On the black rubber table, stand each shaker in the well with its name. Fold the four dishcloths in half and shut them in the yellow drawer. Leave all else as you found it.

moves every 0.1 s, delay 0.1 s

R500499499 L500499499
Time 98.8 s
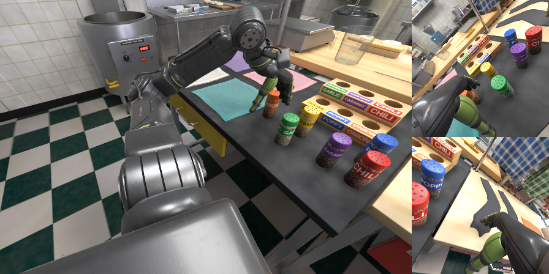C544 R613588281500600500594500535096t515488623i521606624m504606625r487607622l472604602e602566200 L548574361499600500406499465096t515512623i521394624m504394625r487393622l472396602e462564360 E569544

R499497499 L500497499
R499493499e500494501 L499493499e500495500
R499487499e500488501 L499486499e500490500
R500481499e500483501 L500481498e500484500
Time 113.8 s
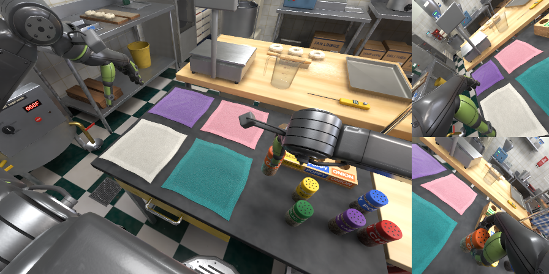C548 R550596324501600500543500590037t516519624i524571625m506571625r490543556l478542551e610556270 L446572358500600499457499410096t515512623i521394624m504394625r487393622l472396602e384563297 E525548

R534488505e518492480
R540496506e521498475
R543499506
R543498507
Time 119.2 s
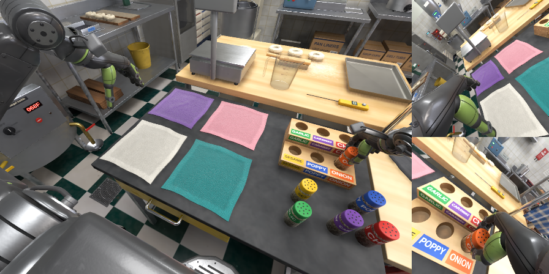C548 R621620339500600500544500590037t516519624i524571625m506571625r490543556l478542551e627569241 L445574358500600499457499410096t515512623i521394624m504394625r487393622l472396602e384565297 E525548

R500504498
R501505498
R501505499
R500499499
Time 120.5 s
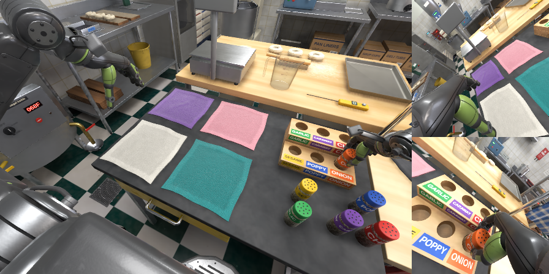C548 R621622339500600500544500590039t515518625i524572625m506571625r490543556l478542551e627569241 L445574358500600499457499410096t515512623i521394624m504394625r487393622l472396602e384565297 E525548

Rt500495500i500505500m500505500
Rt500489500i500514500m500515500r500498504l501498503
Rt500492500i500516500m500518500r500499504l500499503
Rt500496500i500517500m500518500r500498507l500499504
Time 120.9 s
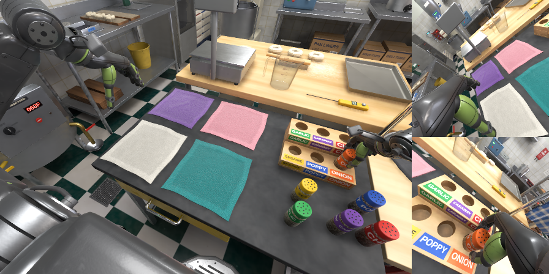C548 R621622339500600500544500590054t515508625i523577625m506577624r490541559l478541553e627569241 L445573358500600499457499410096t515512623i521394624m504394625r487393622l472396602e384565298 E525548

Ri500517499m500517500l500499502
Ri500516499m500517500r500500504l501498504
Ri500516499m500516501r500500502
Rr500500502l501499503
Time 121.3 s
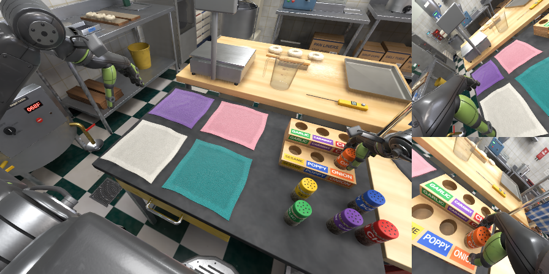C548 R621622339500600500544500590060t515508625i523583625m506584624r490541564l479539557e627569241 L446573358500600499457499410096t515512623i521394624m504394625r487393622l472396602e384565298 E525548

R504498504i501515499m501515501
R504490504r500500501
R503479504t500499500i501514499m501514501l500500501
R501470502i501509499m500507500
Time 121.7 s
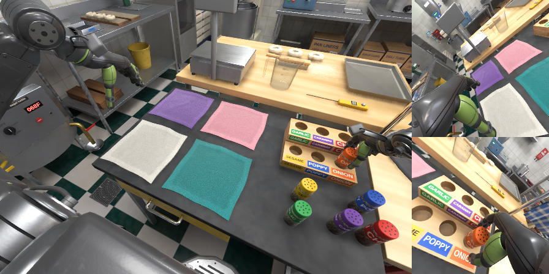C548 R622618339500600500544500590074t515508625i524596624m507597625r490541566l479539559e627568241 L445574358500600499457499410096t515512623i521394624m504394625r487393622l472396602e384565298 E525548

R499466498i500493501m500492500
R499470489i500489501m500489500
R499478480i500491501m500490500
R499488471
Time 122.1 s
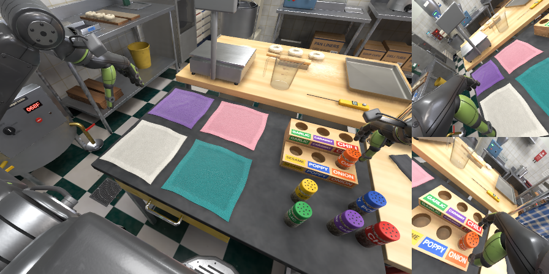C548 R621606335500600500544500590066t515507625i524588625m507588625r490541566l479539559e629563237 L445574358500600499457499410096t515512623i521394624m504394625r487393622l472396602e384565297 E525548

R499495465i500498500
R499499462
R498500462
R498500462
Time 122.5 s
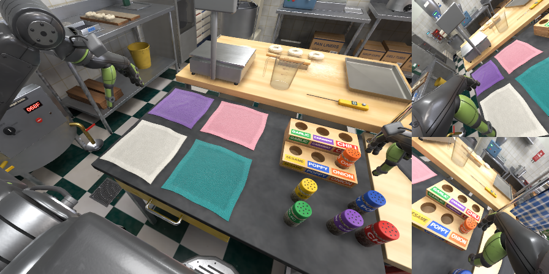C548 R620605320500600501544499590064t515507625i524586625m507586625r490541566l479539559e631562223 L445573358500600499457499410096t515512623i521394624m504394625r487393622l472396602e384565297 E525548

R498500462
R498501465
R499504470
R499511481
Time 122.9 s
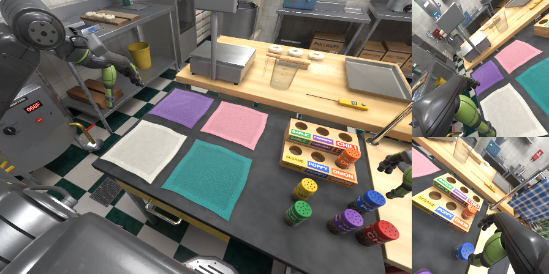C548 R620606305500600501544499590064t515507625i524586625m507586625r490541566l479539559e632560209 L445573358500600499457499410096t515512623i521394624m504394625r487393622l472396602e384565298 E525548

R499516490
R500518496
R500516499
R500510500
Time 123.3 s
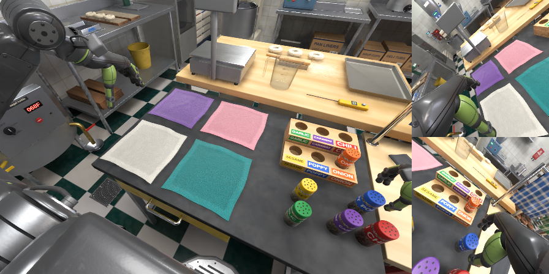C548 R620613303500600500544500590064t515507625i524586625m507586625r490541566l479539559e632561206 L445574358500600499457499410096t515512623i521394624m504394625r487393622l472396602e384565298 E525548

hold
hold
hold
R500506500
R500513500i500499500
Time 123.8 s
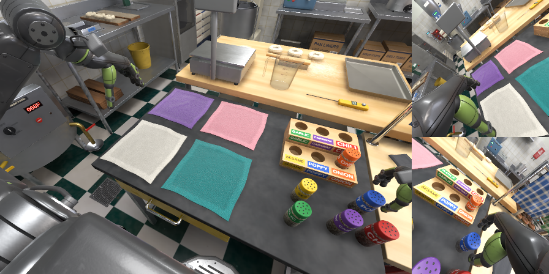C548 R620615303500600500544500590064t515507625i524586625m507586625r490541566l479539559e632562207 L445574358500600499457499410096t515512623i521394624m504394625r487393622l472396602e384565298 E525548

R500517500t500505500i500497500m500497500l500501499
R500517500t500502500i500498500m500498500l500501500
R500515499t500505500i500497500m500497500
R500512498t500499500i500501500m499500500
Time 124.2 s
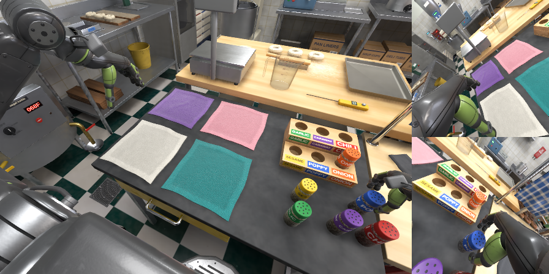C548 R620622304500600500544500590059t515510625i524584625m507584625r490541566l479539559e631564207 L445574358500600499457499410096t515512623i521394624m504394625r487393622l472396602e384565298 E525548

R500507498i500501500m500501500
Rm500501500
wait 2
Rt500504500i500495500m500495500
hold
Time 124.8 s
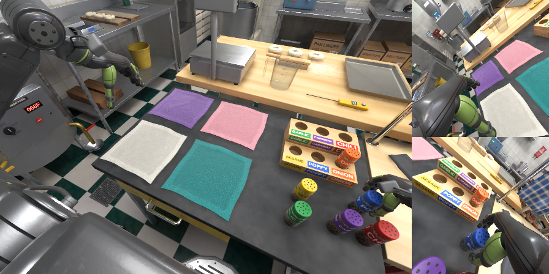C548 R620625303500600500544500590060t515509625i524584625m506584625r490541566l479539559e631565207 L445574358500600499457499410096t515512623i521394624m504394625r487393622l472396602e384565298 E525548

Rt500504500i500495500m500495500
Rt500504500i500495500m500495500
Rt500504500i500495500m500495500
Rt500504500i500495500m500495500
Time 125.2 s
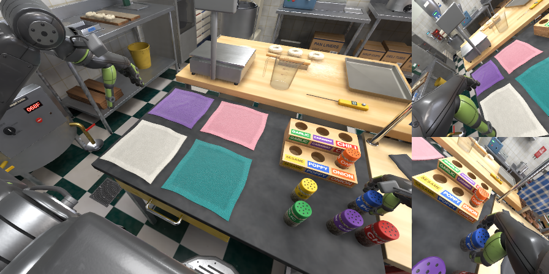C548 R620625303500600500544500590048t515514625i524577625m506577625r490541566l479539559e631565207 L445574358500600499457499410096t515512623i521394624m504394625r487393622l472396602e384565298 E525548

Rt500504500i500495500m500495500
Rt500505500i500495500m500495500
Ri500498500m500495500
R500499499t500504499m500499499
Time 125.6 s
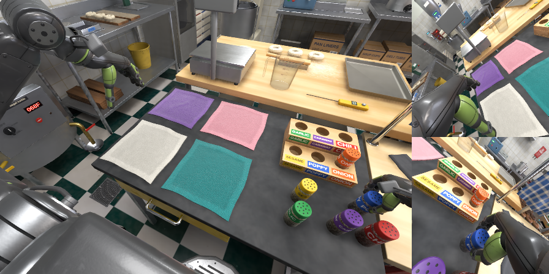C548 R620625303500600500544500590040t515518625i524572626m506572626r490541566l479539559e631565207 L445574358500600499457499410096t515512623i521394624m504394625r487393622l472396602e384565298 E525548

Rt500511498i499495499m500496498r500500498l500500498
Rt501517496i499492498m500493497r500500497
Rt501518497i499491498m500492498r500500497l501500497
Ri499490498m500491498r500500497
Rt501517497r500500497l501501498
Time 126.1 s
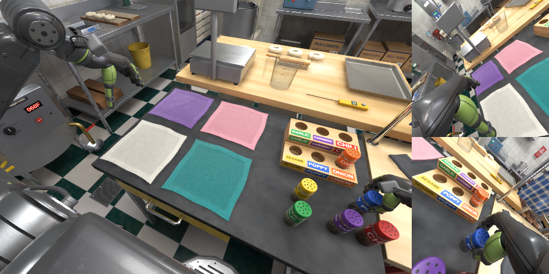C548 R620625303500600500544500590037t515520624i524572625m506572625r490540563l479540557e631565207 L445574358500600499457499410096t515512623i521394624m504394625r487393622l472396602e384565298 E525548

Rr500500497l500501498
Rt501518496r500500497l500500498
R500492499l500500498
R500481499r500501497l500501498
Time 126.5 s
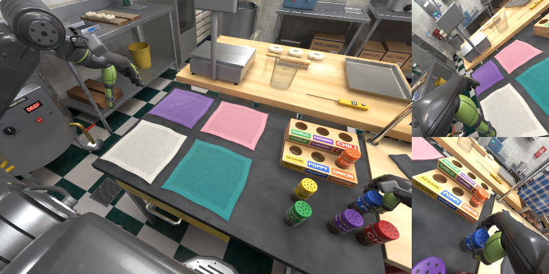C548 R620625303500600500544500590037t515519624i524571625m506571625r490540559l479540554e631565207 L445574358500600499457499410096t515512623i521394624m504394625r487393622l472396602e384565298 E525548

R500469500
R500461499
R499457499r499501499l500501498
R499456500
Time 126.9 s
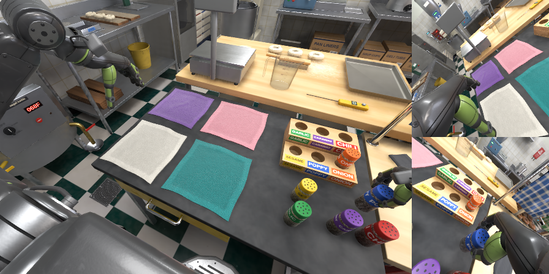C548 R620611304500600500544500590037t515519624i524572625m506571625r490541557l478541552e632561207 L445574358500600499457499410096t515512623i521394624m504394625r487393622l472396602e384565298 E525548

R498461505e502490507
R495469512r500501499e502492516
R491479522
R488489532
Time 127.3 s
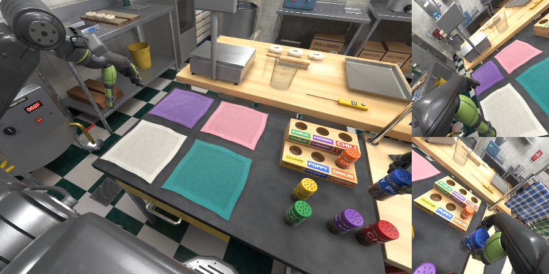C548 R619597307500600500544500590037t515519624i524572625m506571625r490542556l478542551e632558214 L445574358500600499457499410096t515512623i521394624m504394625r487393622l472396602e384565298 E525548

R486496538
R485499540500499500500
R484499540
R484498540
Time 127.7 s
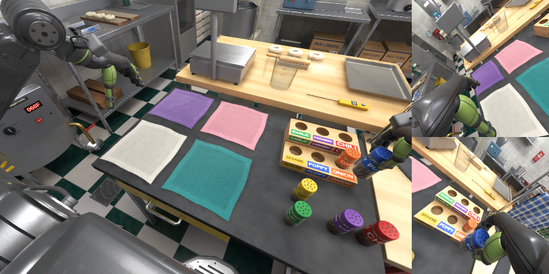C548 R612595324500600499543501590037t515519624i524572625m506571625r490543556l478542551e630559233 L445574358500600499457499410096t515512623i521394624m504394625r487393622l472396602e384565297 E525548

R485498539
R485500538
R487504534
R490511526
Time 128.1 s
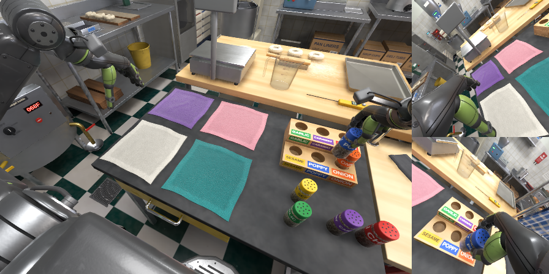C548 R605596341500600499543501590037t515519624i524572625m506571625r490543556l478542551e624560250 L445574358500600499457499410096t515512623i521394624m504394625r487393622l472396602e384565297 E525548

R494518515
R498523506
R500523501
R501521499
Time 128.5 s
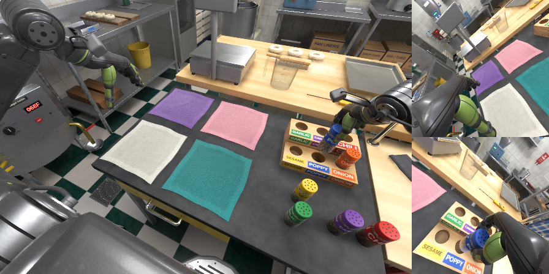C548 R603605348500600500543500590037t515519624i524572625m506571625r490543556l478542551e622564253 L445574358500600499457499410096t515512623i521394624m504394625r487393622l472396602e384565297 E525548

R500515498
R500507498t502518496
hold
hold
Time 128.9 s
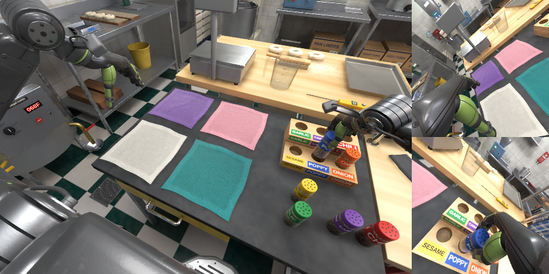C548 R603610348500600500543500590037t515520624i524572625m506571625r490543556l478542551e621566253 L445574358500600499457499410096t515512623i521394624m504394625r487393622l472396602e384565297 E525548

hold
R502500499
R503502499
R504504498500501500500
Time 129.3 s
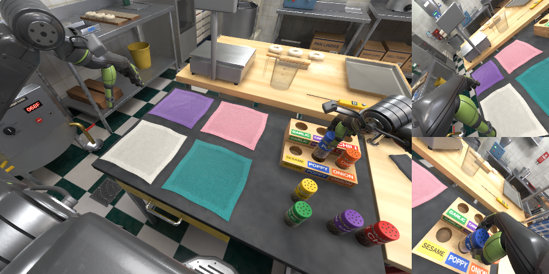C548 R603611348500600500543500590037t516520624i524572625m506571625r490543556l478542551e622566253 L445574358500600499457499410096t515512623i521394624m504394625r487393622l472396602e384565297 E525548

R503504498
R503504498
R503504498
R502504498
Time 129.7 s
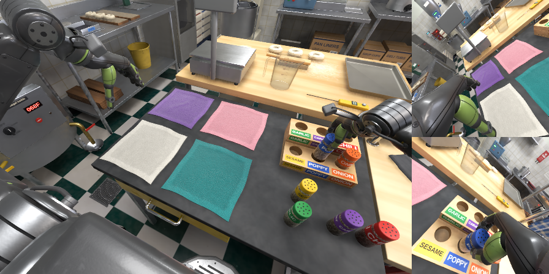C548 R605613347500600500544500590037t516520624i524572625m506571625r490543556l478542551e622567252 L445574358500600499457499410096t515512623i521394624m504394625r487393622l472396602e384565297 E525548

R501504499
R501504499
R501504499
R501504499
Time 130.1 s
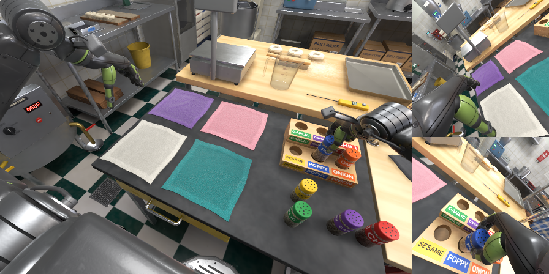C548 R605615347500600500543500590037t516520624i524572625m506571625r490543556l478542551e621568252 L445574358500600499457499410096t515512623i521394624m504394625r487393622l472396602e384565297 E525548

R500504498
R500505498
R500505499
R501504499
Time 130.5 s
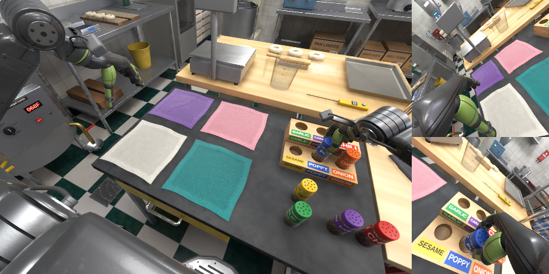C548 R605618347500600500544500590037t516520624i524572625m506571625r490543556l478542551e621569252 L445574358500600499457499410096t515512623i521394624m504394625r487393622l472396602e384565297 E525548

R500504499
R501505498
R500504498
R501504498
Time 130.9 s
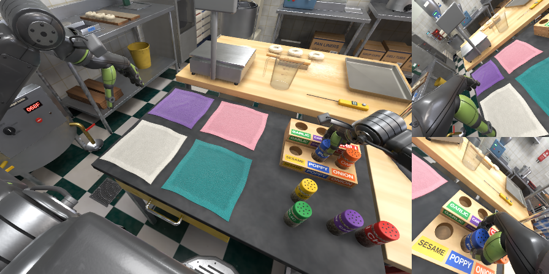C548 R605620347500600500544500590037t516520624i524572625m506571625r490543556l478542551e621570252 L445574358500600499457499410096t515512623i521394624m504394625r487393622l472396602e384565297 E525548

R500504499
R500505499
R500505499
R500499499
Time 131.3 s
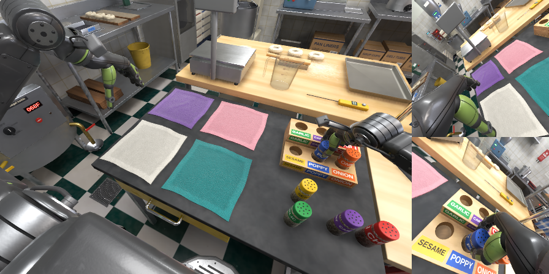C548 R605622348500600500544500590037t516519624i524571625m506571625r490543556l478542551e621571252 L445574358500600499457499410096t515512623i521394624m504394625r487393622l472396602e384565297 E525548

R501498498
hold
hold
hold
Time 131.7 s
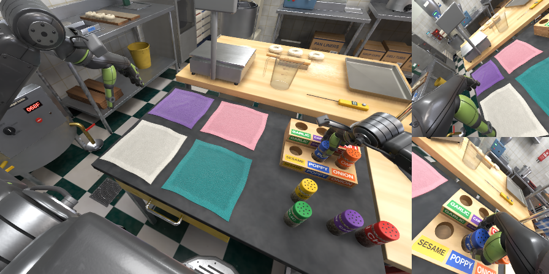C548 R605622347500600500544500590037t516519624i524572625m506571625r490543556l478542551e621571252 L445574358500600499457499410096t515512623i521394624m504394625r487393622l472396602e384565297 E525548

hold
Rt501515497i499492498m500493497
Rt500506499i500497499m500497499
Rt500499500i500501500m500501500
Rt500497500i500503500m500503500
Rt500496500i500504500m500504500
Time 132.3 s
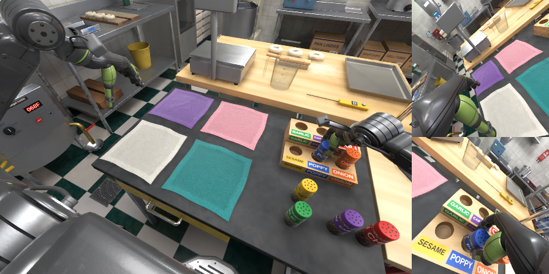C548 R605622347500600500544500590041t516517624i524573625m506573625r490543556l478542551e621571252 L445574358500600499457499410096t515512623i521394624m504394625r487393622l472396602e384565297 E525548

hold
Rt500499500i500503500
R501500499i500503500m500502500
R501499499i500503501
R501494499i500504501
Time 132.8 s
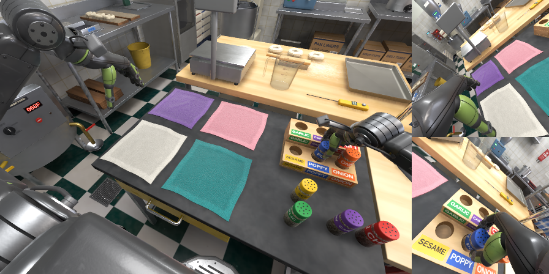C548 R605621347500600500543500590045t516515624i524575625m507575625r490543556l478542551e621571252 L445574358500600499457499410096t515512623i521394624m504394625r487393622l472396602e384565297 E525548

R501486499t500497500i500508501m500506501r500500501l500500501
R500478499t500498500i500506500r500500503l500498504
R500473498t499498500i500503499m500504500r500499504l500499503
R497471495t499496500i500503500m500504500r500498507l500499504
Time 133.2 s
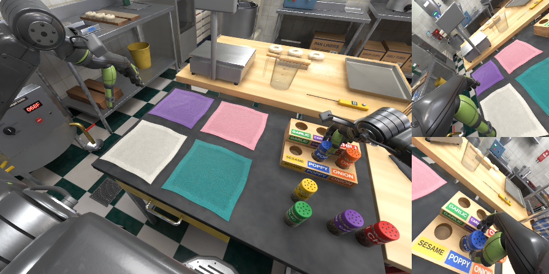C548 R605615347500600500544500590053t516513624i524582626m507581626r490542558l478541553e622567252 L445574358500600499457499410096t515512623i521394624m504394625r487393622l472396602e384565297 E525548

R494471491t499497500i499502500r500499504
R487481483t500497500i499502500m500503500r500501503l501498504
R481491475t500498500i500501500r500500502
R477498470r500500502l501499503
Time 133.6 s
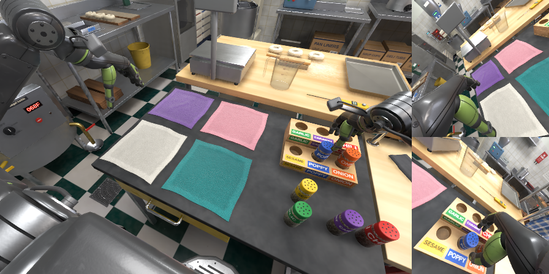C548 R601605342500600500544500590060t515510624i523584626m507584626r490542563l478539557e624564249 L445574358500600499457499410096t515512623i521394624m504394625r487393622l472396602e384565297 E525548

R476500468i500501500m500501500
R476500468t500499500r500499501
R476500469i500501500m500501500r500499501
R475500469
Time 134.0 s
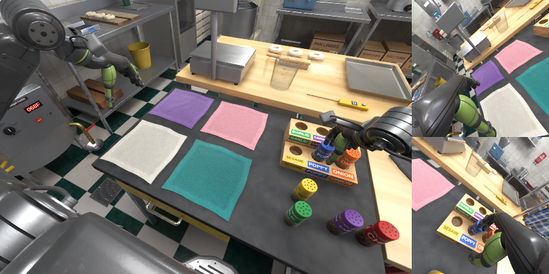C548 R590605329500600501544499590062t515508625i524585626m507585626r490541565l479539559e626565244 L445574358500600499457499410096t515512623i521394624m504394625r487393622l472396602e384565297 E525548

R476500469t500499500m500501500
R478501471
R480503474
R486509481
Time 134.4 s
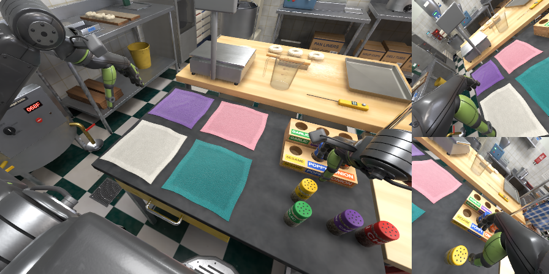C548 R580606317500600501544499590063t515508625i524586626m507586625r490540566l479539559e627566242 L445574358500600499457499410096t515512623i521394624m504394625r487393622l472396602e384565297 E525548

R493515489
R497518495
R500518498
R501511499
